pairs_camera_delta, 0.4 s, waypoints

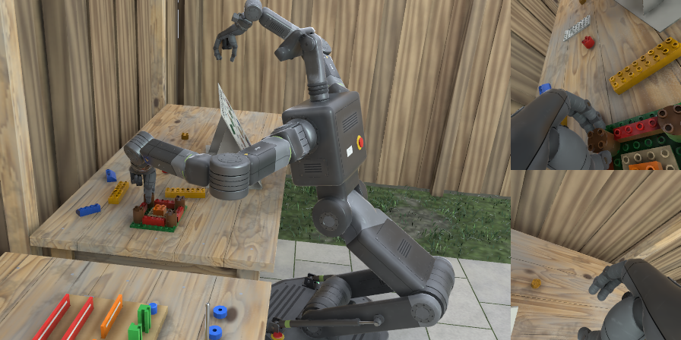R -120 -453 2050, -7 92 38, -88 -23 42, 44, tips 15 17 124, 24 76 125, 6 76 126, -10 40 66, -22 40 59. L -323 79 1544, -7 92 39, 17 39 -90, 24, tips 15 -26 124, 24 -64 125, 6 -64 124, -10 -42 56, -22 -42 51. Base. Camera 724, 6 -92 -38

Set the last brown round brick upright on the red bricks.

R: position x=-2 y=+0 z=-1 grip=-1 thumb thumb_x=+0 thumb_y=+0 thumb_z=+0 index index_x=+0 index_y=+0 index_z=+0 middle middle_x=+0 middle_y=+0 middle_z=+0 ring ring_x=+0 ring_y=+0 ring_z=+0 little little_x=+0 little_y=+0 little_z=-1 | L: position x=+0 y=+2 z=+0 rotation rx=-0.2 ry=+0.3 rz=-0.3 grip=+1 thumb thumb_x=+0 thumb_y=+1 thumb_z=+0 index index_x=+0 index_y=-1 index_z=+0 middle middle_x=+0 middle_y=-1 middle_z=+0 ring ring_x=+0 ring_y=+0 ring_z=+1 little little_x=+0 little_y=+0 little_z=+0 | base forward=+0 left=+0 turn_left=+0.0
